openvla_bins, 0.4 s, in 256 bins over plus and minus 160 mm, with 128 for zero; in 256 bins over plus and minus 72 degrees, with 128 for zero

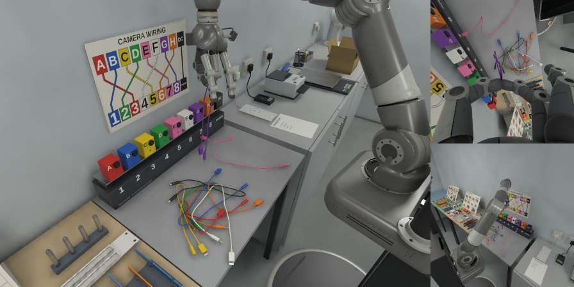R -25 -183 791, -2 87 50, 50 44 -75, 0, tips 0 -12 158, 30 94 176, 0 6 160, -30 95 176. Base. Camera 1558, 1 -80 -60

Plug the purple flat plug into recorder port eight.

185 122 142 128 139 136 0 128 128 128 128 128 128 128 128 128 128 128 128 128 128 128
